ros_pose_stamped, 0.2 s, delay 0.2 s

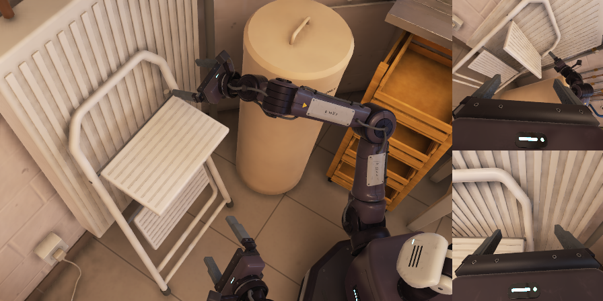R 508 -631 763, 70 -61 -37, -64 -77 3, 110. L 512 -153 774, 24 -91 -34, -48 -41 77, 110. Camera 584 151 1691, -12 -50 -86, -98 19 3
right_pose: {position: {x: 0.5079, y: -0.6308, z: 0.7632}, orientation: {x: 0.782, y: -0.275, z: 0.521, w: 0.204}}
right_gripper: {position: 0.1100}
left_pose: {position: {x: 0.5116, y: -0.1529, z: 0.7736}, orientation: {x: 0.806, y: -0.140, z: 0.241, w: 0.522}}
left_gripper: {position: 0.1100}

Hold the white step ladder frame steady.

right_pose: {position: {x: 0.5178, y: -0.6398, z: 0.7582}, orientation: {x: 0.782, y: -0.275, z: 0.520, w: 0.204}}
right_gripper: {position: 0.0700}
left_pose: {position: {x: 0.5167, y: -0.1692, z: 0.7668}, orientation: {x: 0.802, y: -0.162, z: 0.258, w: 0.514}}
